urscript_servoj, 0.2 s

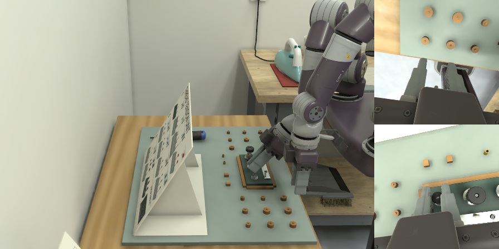R joints -52 33 19 118 61 -33 -13, 393 63 72, 62 2 -79, 2 -100 -1, 17. L joints 13 -4 37 123 0 24 -13, 304 247 123, 0 0 -100, 0 -100 0, 32. Torso joints 704. Base. Camera 604 1219 781, -1 -90 -44, -100 1 0
servoj([-0.9043, 0.5813, 0.3324, 2.0581, 1.0708, -0.5708, -0.2231]) # right
rq_move(209) # right
servoj([0.2282, -0.0647, 0.6416, 2.1422, -0.0068, 0.4171, -0.2265]) # left
rq_move(170) # left
set_torso([0.704])
set_base([0.000, 0.000, 0.0000])

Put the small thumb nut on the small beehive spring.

servoj([-0.9583, 0.5861, 0.3811, 2.0605, 1.0424, -0.6971, -0.1353]) # right
rq_move(229) # right
servoj([0.2283, -0.0641, 0.6420, 2.1419, -0.0069, 0.4162, -0.2264]) # left
set_base([0.000, 0.000, -0.0004])
